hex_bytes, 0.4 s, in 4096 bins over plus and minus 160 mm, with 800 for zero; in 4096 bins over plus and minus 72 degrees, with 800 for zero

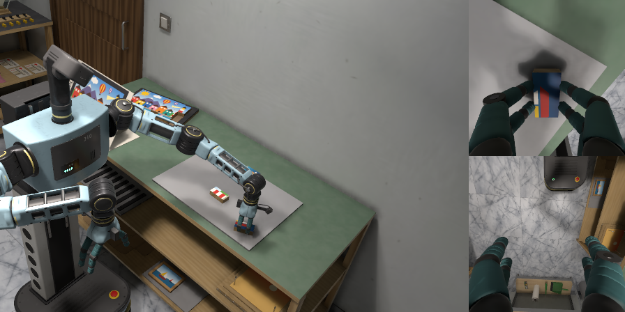R -224 1011 829, 0 100 0, 58 0 82, 112, tips 19 -66 131, 19 66 131, -19 66 131, -19 -66 131. L 230 1266 1241, 0 100 0, -23 0 -97, 35, tips 18 25 131, 19 -26 131, -19 -26 131, -19 25 131. Base. Camera 1301, 9 59 80, 99 -15 0

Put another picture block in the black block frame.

8008008008008008000008008008008008008008008008008008008007F7808720800800800D32800800800800800800800800800800800800800800800
